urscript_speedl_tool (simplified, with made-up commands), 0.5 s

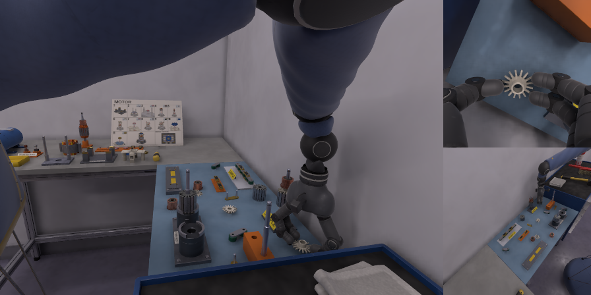R 219 396 508, 0 100 0, -68 0 73, 37, tips 0 -30 159, 15 29 160, -15 29 160. Base. Camera 417, 1 28 96, 100 -4 0

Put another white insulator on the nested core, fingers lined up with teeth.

speedl(in_tool([0.069, 0.146, -0.149, 0.00, 0.00, 0.00]), a=5)
rq_move(219)
set_thumb([0.000, 0.000, 0.000])
set_index([0.000, 0.000, 0.000])
set_middle([0.000, 0.000, 0.000])
set_base([0.000, 0.000, 0.000])
